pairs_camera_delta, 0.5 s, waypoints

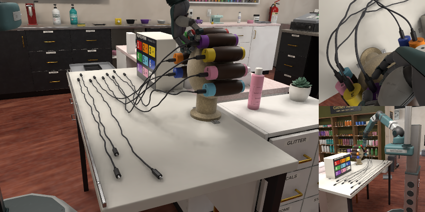R 113 -176 779, 64 73 -25, -25 50 83, 14, tips 17 25 106, 17 67 107, 6 43 70. Camera 370, 2 -93 -36

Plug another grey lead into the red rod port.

position x=-22 y=-25 z=-1 rotation rx=+0.0 ry=-0.4 rz=-0.2 grip=-4 thumb thumb_x=+0 thumb_y=+3 thumb_z=+0 index index_x=+0 index_y=-2 index_z=+0 middle middle_x=+0 middle_y=+1 middle_z=+4
